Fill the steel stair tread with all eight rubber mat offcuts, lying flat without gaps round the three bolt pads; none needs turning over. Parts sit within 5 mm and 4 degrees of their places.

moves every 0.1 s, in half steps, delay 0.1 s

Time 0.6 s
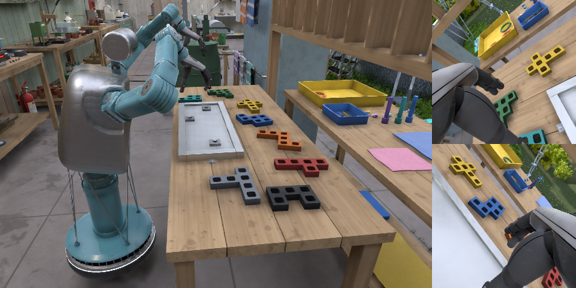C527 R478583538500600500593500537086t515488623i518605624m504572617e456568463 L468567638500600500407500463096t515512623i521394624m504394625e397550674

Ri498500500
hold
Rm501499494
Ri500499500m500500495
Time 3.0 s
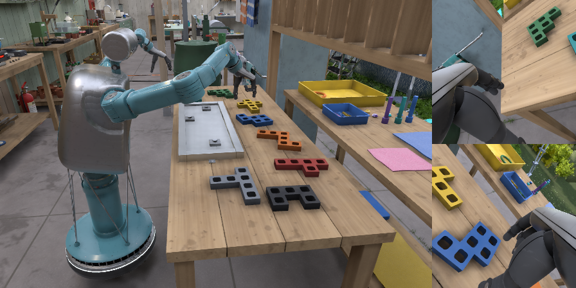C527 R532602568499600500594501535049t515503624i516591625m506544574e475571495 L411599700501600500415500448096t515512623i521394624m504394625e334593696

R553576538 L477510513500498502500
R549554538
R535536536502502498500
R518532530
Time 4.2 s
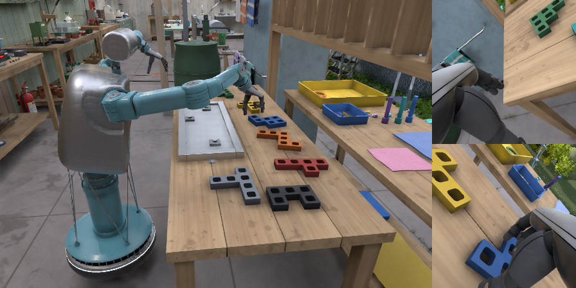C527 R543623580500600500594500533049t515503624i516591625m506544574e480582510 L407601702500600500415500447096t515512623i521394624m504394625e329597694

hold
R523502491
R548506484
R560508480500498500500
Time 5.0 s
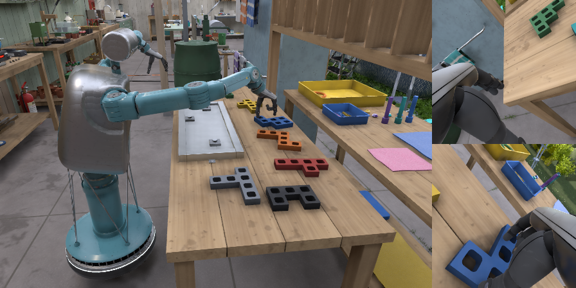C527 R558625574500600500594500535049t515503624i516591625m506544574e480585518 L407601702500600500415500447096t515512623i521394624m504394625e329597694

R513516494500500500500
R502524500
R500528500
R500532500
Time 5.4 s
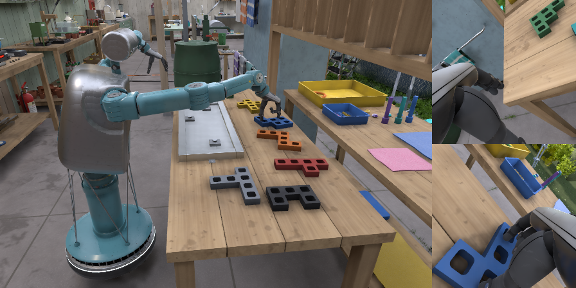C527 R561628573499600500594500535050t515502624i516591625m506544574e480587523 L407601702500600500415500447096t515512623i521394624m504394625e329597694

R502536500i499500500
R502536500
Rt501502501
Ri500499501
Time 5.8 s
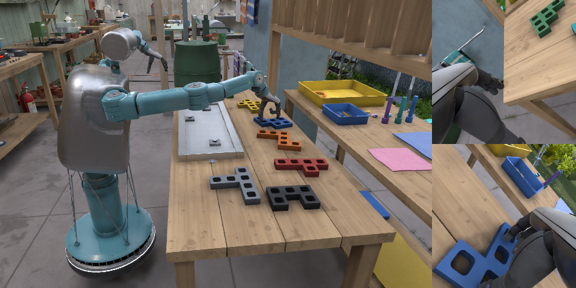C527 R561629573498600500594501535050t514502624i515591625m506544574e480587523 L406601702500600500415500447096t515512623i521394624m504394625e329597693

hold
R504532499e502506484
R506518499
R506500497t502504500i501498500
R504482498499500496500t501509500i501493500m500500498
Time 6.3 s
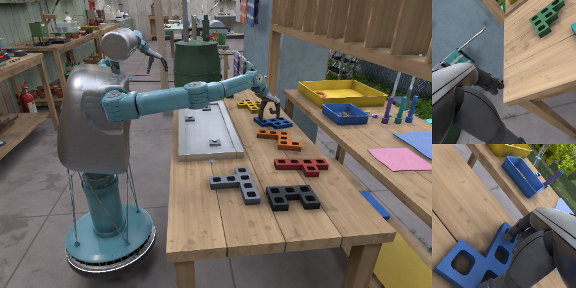C527 R561628573498600500594502535050t514502624i515591626m506544574e480586524 L406601702500600500415500447096t515512623i521394624m504394625e329597693

R502468498t501515500i501487500m501500497
R500472500t500497500i500502500m500500501
R500488502m500500502
hold
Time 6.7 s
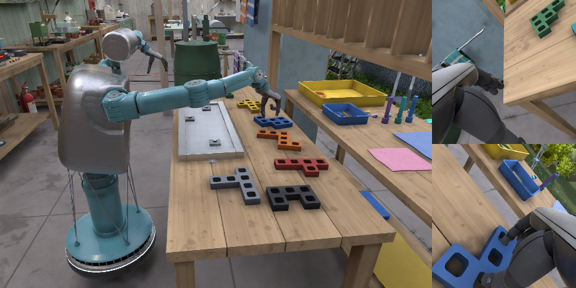C527 R561624573500600500594500535036t516512625i516582626m506544572e480584523 L407601702500600500415500447096t515512623i521394624m504394625e329597694

hold
R500476500
R500454500
R500446500
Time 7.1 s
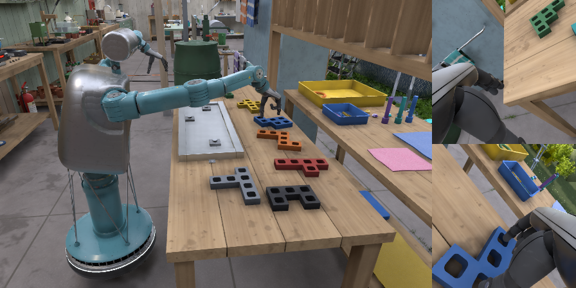C527 R561622573500600500594500535048t515503625i515590626m506544574e480583524 L407601702500600500415500447096t515512623i521394624m504394625e329597694

R500450500
R500470500
hold
R500500500 L500500500
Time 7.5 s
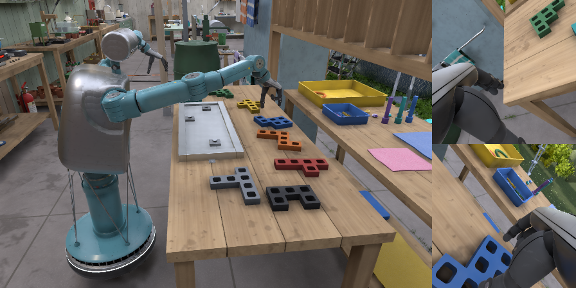C527 R561612573500600500594500535049t515503624i515590626m506544574e478579529 L407601702500600500415500447096t515512623i521394624m504394625e329597694

hold
R500500500 B501500500
B510501498
B524503494
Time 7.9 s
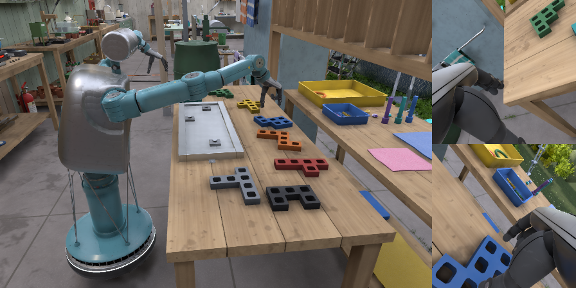C527 R561612573500600500594500535049t515503624i515590626m506544574e478579529 L407601702500600500415500447096t515512623i521394624m504394625e329597694

B538505491
B544506490
B542505491
B530504494
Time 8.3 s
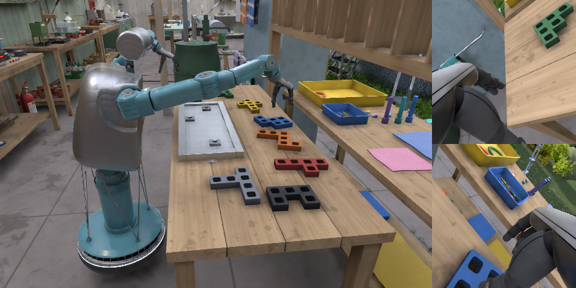C527 R577612576500600500595500532049t515503624i515590626m506544574e490579533 L426601709500600500414500450096t515512623i521394624m504394625e345597701

B513502497
hold
hold
hold
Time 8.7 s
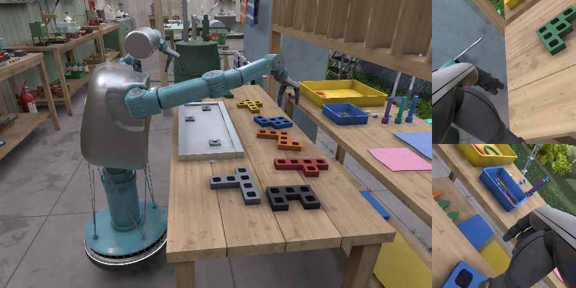C527 R581612577500600500595500532049t515503624i515590626m506544574e497579535 L432601711500600500413500450096t515512623i521394624m504394625e354597705

hold
hold
hold
R490502497
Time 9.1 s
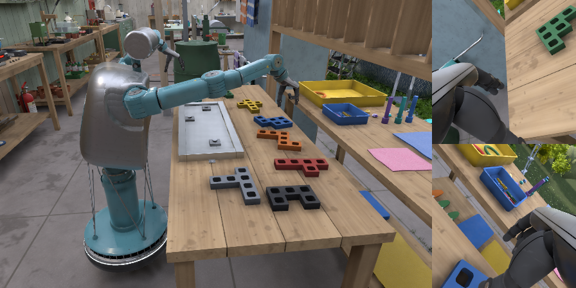C527 R581612577500600500595500532049t515503624i515590626m506544574e496579535 L432601711500600500413500450096t515512623i521394624m504394625e353597705

R475506493
R456514483
R439522481500498500500
R429530483500496502500
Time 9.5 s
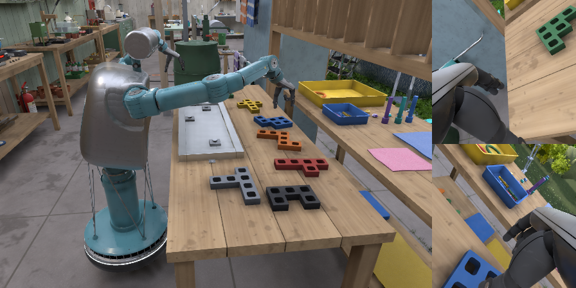C527 R575614574500600500595500531049t515503624i515590626m506544574e498579522 L432601711500600500413500450096t515512623i521394624m504394625e353597705

R423534483500494502500
R447534493
R489532505500496502500e499508490
R511524511
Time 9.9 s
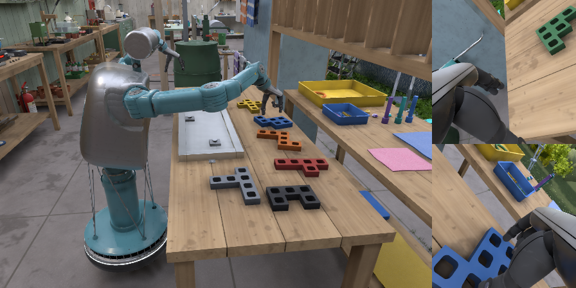C527 R563621572500600500594500534049t515503624i515590626m506544574e496582505 L432601711500600500413500450096t515512623i521394624m504394625e353597705

R509510507
hold
hold
R500504502
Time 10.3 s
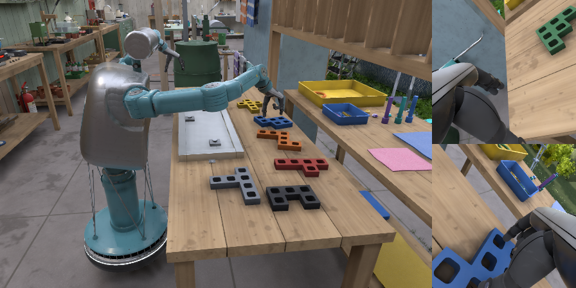C527 R564623573500600500594500535049t515503624i515590626m506544574e497583507 L432601711500600500413500450096t515512623i521394624m504394625e354597705

R500516500
R500526500
R500532498
R500532500
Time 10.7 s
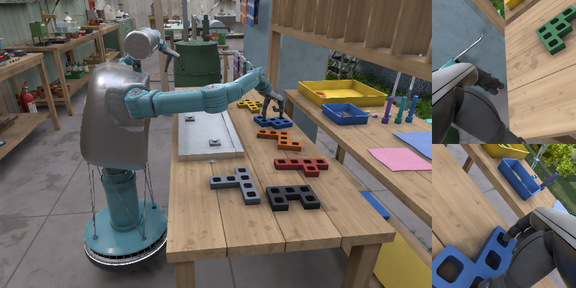C527 R564628573500600500594501535049t515503624i515590626m506544574e497585506 L432601711500600500413500450096t515512623i521394624m504394625e354597705

R500526500
R500522500
hold
R500504500
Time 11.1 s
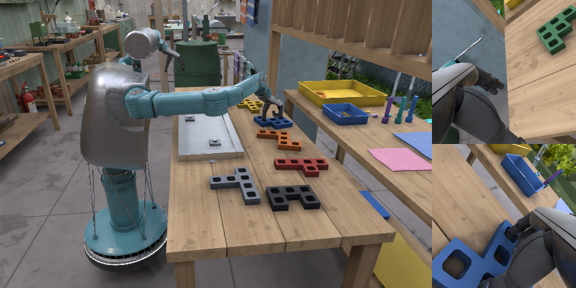C527 R564632573500600500594501535049t515503624i515590626m506544574e497587506 L432601711500600500413500450096t515512623i521394624m504394625e354597705

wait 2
Rt500505500i500497500
hold
Ri500497500
Rt500504500i500497500
Rt500504500i500497500
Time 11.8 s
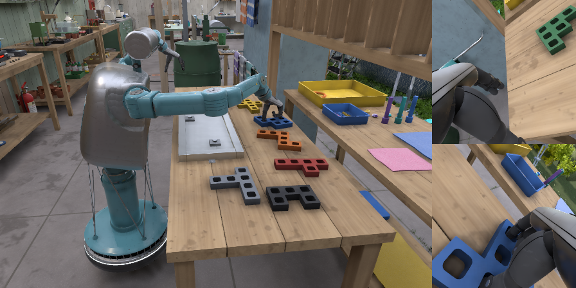C527 R564632573500600500594500535042t515508625i515587626m506544574e497587506 L432601711500600500413500450096t515512623i521394624m504394625e354597705

Ri500501500
Ri500497500
Rt500509500i500490500m500500497
Rt501516499i501482499
Rt501518498i501482498m500500497
R500490500t501518498i502481498m500500497
R500472500t501518498m500500497
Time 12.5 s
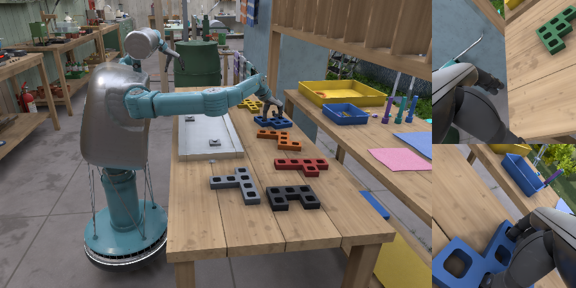C527 R564632573500600500594500535038t515511625i515584626m506544571e497587506 L432601711500600500413500450096t515512623i521394624m504394625e354597705

R494450499502496498500i501482498m500500497
R486436498500492498500m500500497
R465438496500482500500e489470477
R435446496500468500500m500500497e482476454
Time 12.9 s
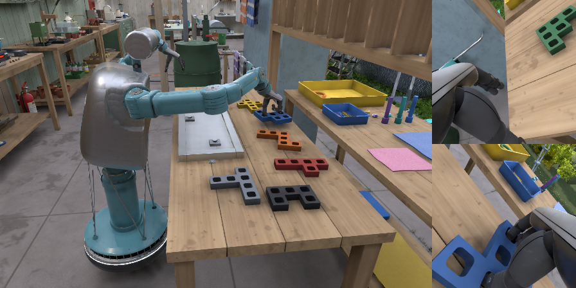C527 R563624572500600500593500538036t516512625i515583625m506544568e497584505 L432601711500600500413500450096t515512623i521394624m504394625e354597705

R410460491500456500500e478490436
R396476489500446502500m500500497e475502433
R390488490500442502500e474508435
R388494488500442500500e472512439
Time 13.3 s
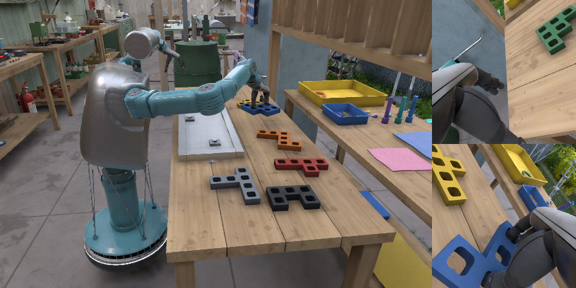C527 R546615571500600500577500564036t516512625i515583625m506544564e492581493 L432601711500600500413500450096t515512623i521394624m504394625e353597705

R388498488500442500500t500517498m500501499e473512447
R388500490498440502500
R386500490498440502500
R386500490500442502500
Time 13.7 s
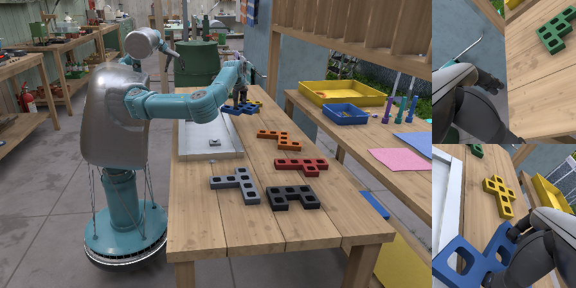C527 R519614568501600500539500592036t515513625i515582625m506545563e485584480 L432601711500600500413500450096t515512623i521394624m504394625e354597705

R390504490500444502500
R396512489500446502500e486508482
R412522491498454502500e488506483
R439526496498468502500
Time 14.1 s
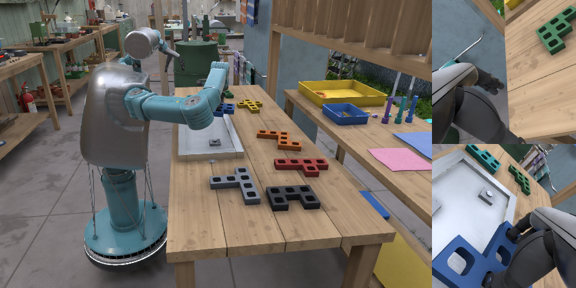C527 R499615566501600500504500600036t515513625i515582625m506545563e483586475 L432601711500600500413500450096t515512623i521394624m504394625e354597705

R466522498500482502500
R488512500
R498502498500498502500
hold
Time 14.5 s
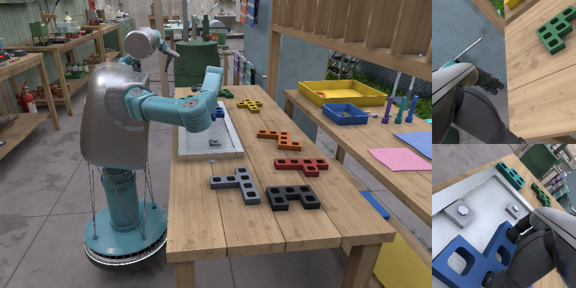C527 R490620566501600500488500599036t515513625i515582625m506545563e481588474 L432601711500600500413500450096t515512623i521394624m504394625e353597705

hold
R498502500499500492500
R498504500498500486500
R498506500499500490500
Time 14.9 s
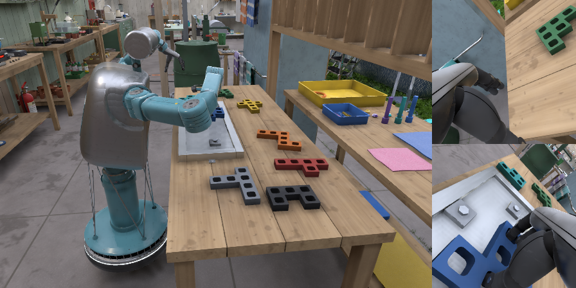C527 R490620566502600500488500599036t515513625i515582625m506545563e481588474 L432601711500600500413500450096t515512623i521394624m504394625e353597705

R498508500499500496500
R500508498
R500508498
R500510500
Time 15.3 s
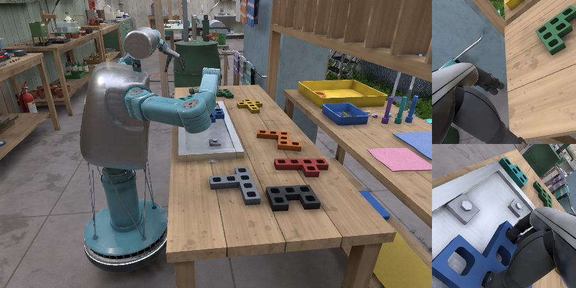C527 R490622565507600499488502599036t515513625i515582625m506545563e481588473 L432601711500600500413500450096t515512623i521394624m504394625e353597705

R500512502
R500514500
R500516500
R500516500
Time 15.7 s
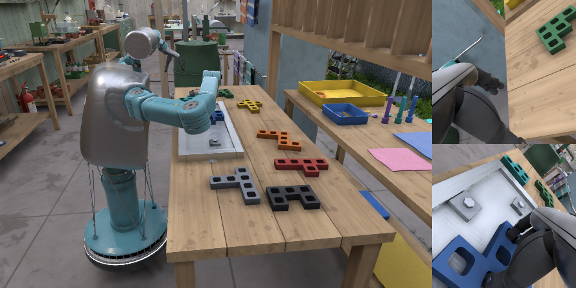C527 R490625565507600499488502599036t515513625i515582625m506545563e481589473 L432601711500600500413500450096t515512623i521394624m504394625e353597705

R500514500
R500508500
hold
hold
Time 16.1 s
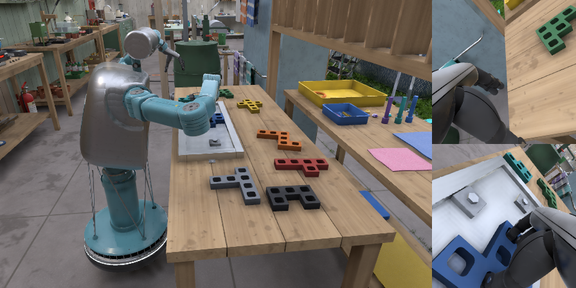C527 R490628565507600499488501599037t515512625i515583625m506545563e481590473 L432601711500600500413500450096t515512623i521394624m504394625e353597705

R498500500t500513498i501487499
Rt500505500i500495500
Rt500501500i500499500
Rt501500500i500501500
Rt501500500i500501500
Rt500499500i500501500
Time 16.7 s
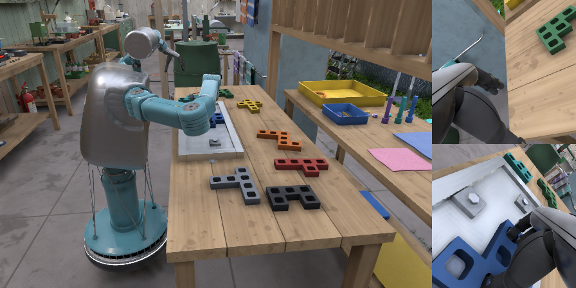C527 R490628565507600499488501599041t515509624i515586625m506545563e481590472 L432601711500600500413500450096t515512623i521394624m504394625e353597705

Rt500495500i500504500m500500502
Rt500493500i501506500m500499506
Rt500495500m500498507
Ri500501500m500499507
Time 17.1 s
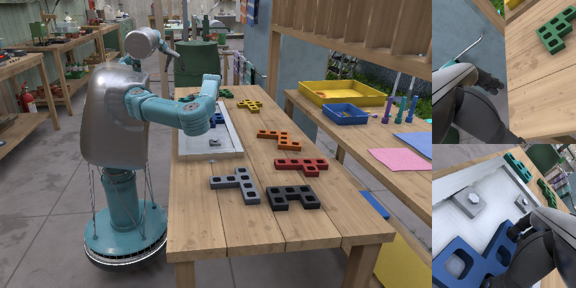C527 R490628565507600499488501599050t515503625i515592625m506543568e481590473 L432601711500600500413500450096t515512623i521394624m504394625e353597705

R500498500m500500506
R500480500
R502460500
R502452500
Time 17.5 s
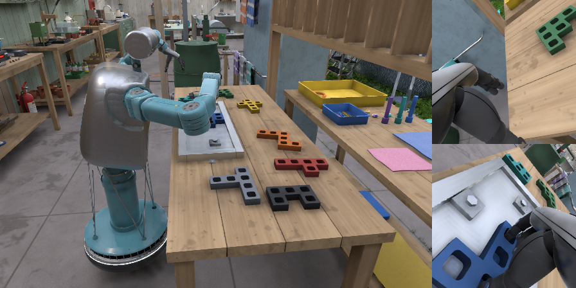C527 R490625565507600499488501599050t515503625i515591625m506543573e481590473 L432601711500600500413500450096t515512623i521394624m504394625e353597705

R500452500
R498450500
R500454500e503480506
R500472500e501484504
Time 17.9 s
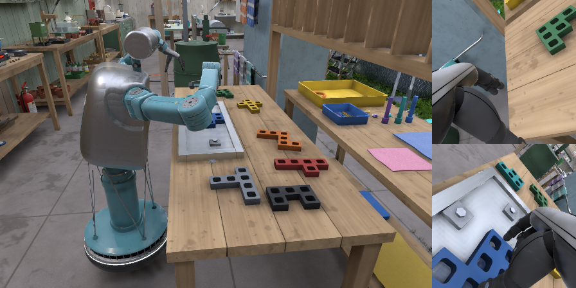C527 R490614565507600499488501599050t515503625i515591625m506543574e482586474 L432601711500600500413500450096t515512623i521394624m504394625e353597705

R500490500e500494500
Re500500498
hold
hold
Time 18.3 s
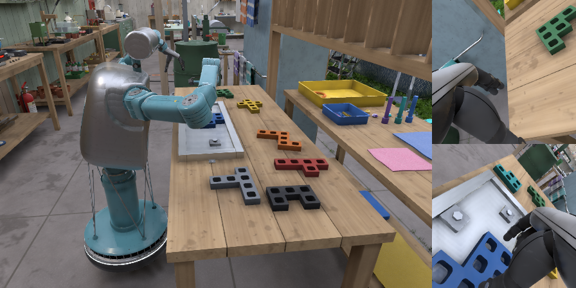C527 R490612565507600499488501599050t515503625i515591625m506543574e482584475 L432601711500600500413500450096t515512623i521394624m504394625e354597705

B498505494
B494515483
B491526471
B488535461
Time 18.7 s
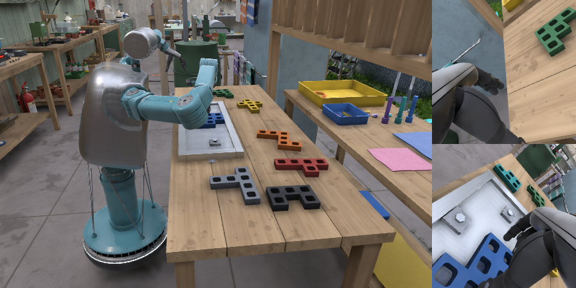C527 R487612565507600499491501600050t515503625i515591625m506543574e478584474 L434601712500600500411500453096t515512623i521394624m504394625e355597708

B486544451
B484551443
B483556437
B482560433
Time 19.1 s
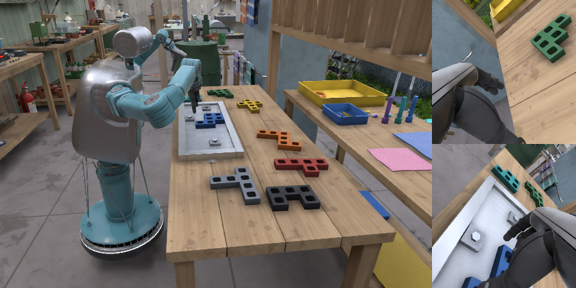C527 R472612564507600498507501600050t515503625i515591625m506543574e452584476 L443601718500600500405500468096t515512623i521394624m504394625e364597724

R500500500500500500500 B482562431
R500500502 B482562431
B482561433
B483557436
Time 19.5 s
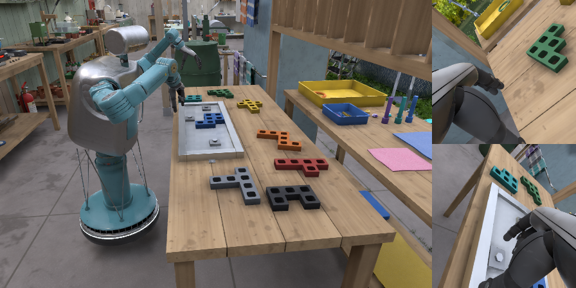C527 R453612567506600497528501596050t515503625i515591625m506543574e415584485 L458601723500600500401500489096t515512623i521394624m504394625e381597746

B485551442
B487544450
B489536460
B491526470
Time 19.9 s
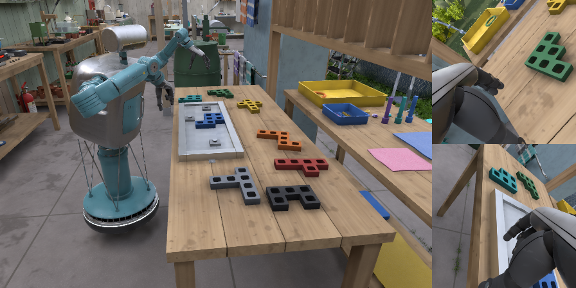C527 R439612572506600496544501590050t515503625i515591625m506543574e386584498 L470601725500600500400500506096t515512623i521394624m504394625e400597762

B494516481
hold
hold
hold
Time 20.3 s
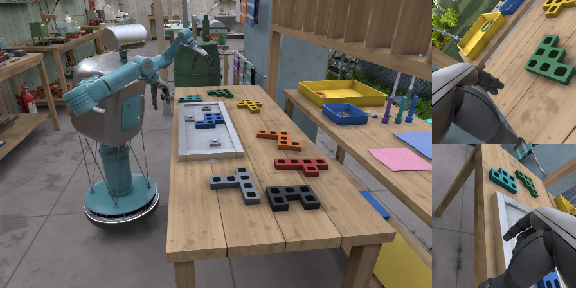C527 R435612574505600496548501588050t515503625i515591625m506543574e376584504 L474601725500600500401500511096t515512623i521394624m504394625e407597766

hold
hold
hold
hold
R504500514t500505500i500494500
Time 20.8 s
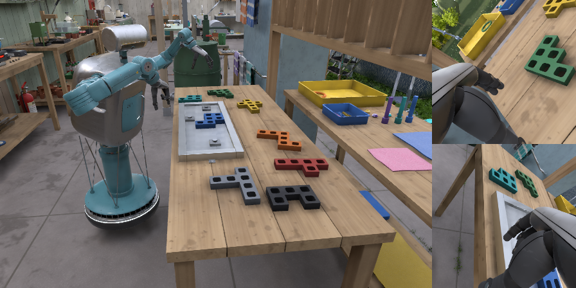C527 R436612573505600496548501588050t515503625i515591625m506543574e376584504 L474601725500600500401500511096t515512623i521394624m504394625e407597766

R510500529500502500500t500510500i500489500
R519502554500504500500t500511500i500488500
R526502575502506502500t500510500i500490500
R530502591502506502500t500508500i500495500
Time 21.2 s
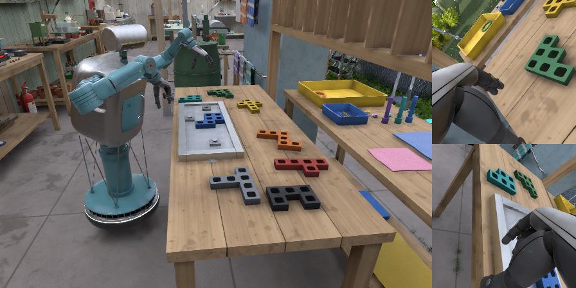C527 R438612579505600495549501587036t515511625i515581625m506543574e382583506 L474601725500600500401500511096t515512623i521394624m504394625e407597766

R532502595502508502500t500502500i500497500e581472548
R532502597502508500500t500502500e577470555
R533502599502508500500i500496500e576472563
R533504599502508500500t501507499i501491499m500500498e573476569
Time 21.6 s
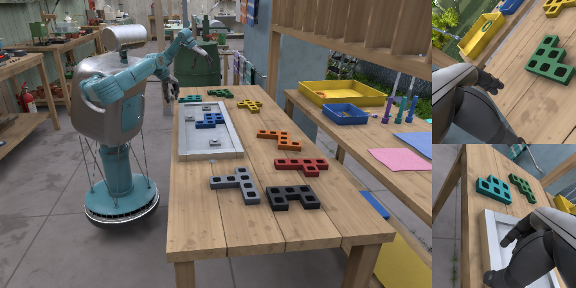C527 R444613599503600496554501584028t515517625i515576625m506543574e400578517 L474601725500600500401500511096t515512623i521394624m504394625e407597766

R532504597502506502500t500501500i500501500m500500501e568482574
R532502597504506499500i500503500m500500501e560482577
R532502597504508499500
R534504596502508500500
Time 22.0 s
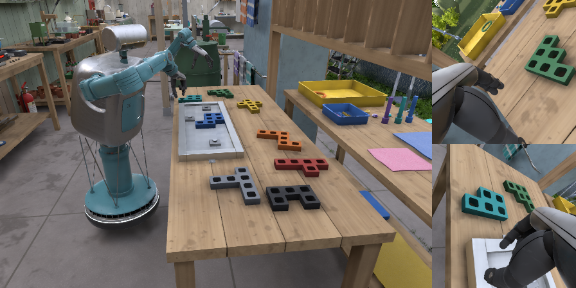C527 R451613621502600498558501581024t515519624i515574625m506543574e415573533 L473601725500600500401500511096t515512623i521394624m504394625e407597766

R532504597502508502500
R532510597502506502500e538496590
R532518597502506500500e532500593
R532526593502508500500e526504592
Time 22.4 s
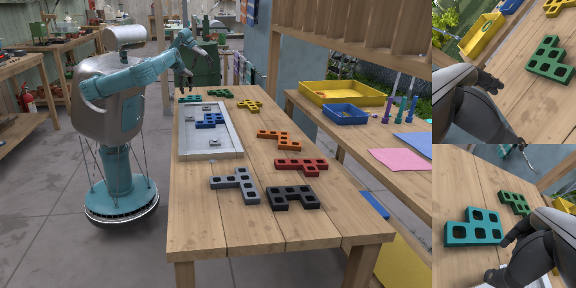C527 R458615641500600498562501578026t515519625i515575625m506543574e425571553 L474601725500600500401500511096t515512623i521394624m504394625e407597766

R529534585502506500500
R522534562502504500500
R515530538
R508518517502502500500
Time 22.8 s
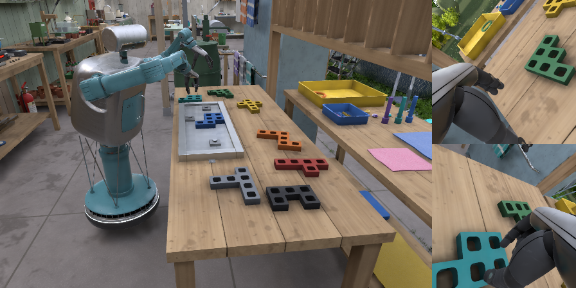C527 R464621659500600499566501575026t515519625i515575625m506543574e429573570 L474601725500600500401500511096t515512623i521394624m504394625e407597766

hold
hold
hold
hold
R500514498
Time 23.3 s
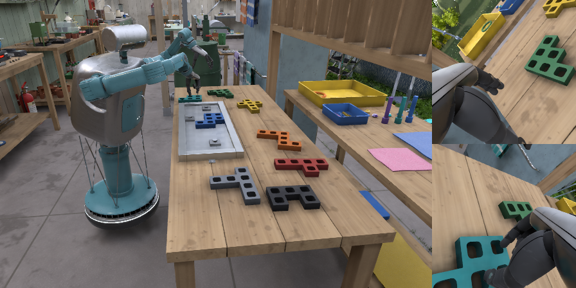C527 R465623661500600500566500575026t515519625i515575625m506543574e430575573 L474601725500600500401500511096t515512623i521394624m504394625e407597766

R502528498
R502534498
R500530500
R498526500
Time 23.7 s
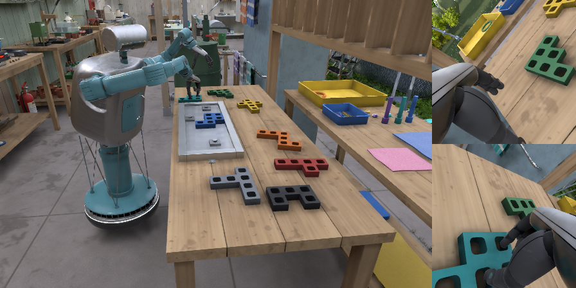C527 R465628661500600500566500575026t515519625i515575625m506543574e430577572 L474601725500600500401500511096t515512623i521394624m504394625e407597766

R500522500
hold
R500504500
hold
